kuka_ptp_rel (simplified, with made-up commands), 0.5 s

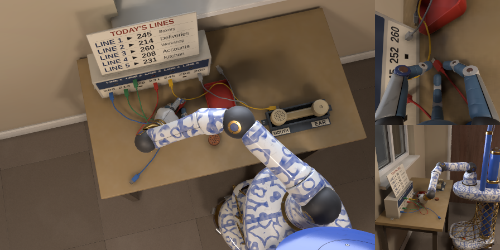R joints -27 78 52 73 81 -99 141, 524 323 21, 56 -56 -61, -43 44 -79, 26, tips 0 -21 146, 18 11 147, -18 10 147. Torso joints 517. Base. Camera 76 387 1510, 24 -5 -97, -23 -97 -1

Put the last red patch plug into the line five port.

PTP_REL {A1 1.27, A2 -0.40, A3 -0.34, A4 1.14, A5 -0.36, A6 0.61, A7 0.86}
GRIP(17.3)
SET_thumb({thumb_x 0.0, thumb_y 3.4, thumb_z 0.0})
SET_index({index_x -4.1, index_y -3.7, index_z -0.2})
SET_middle({middle_x 5.0, middle_y -2.8, middle_z 0.0})
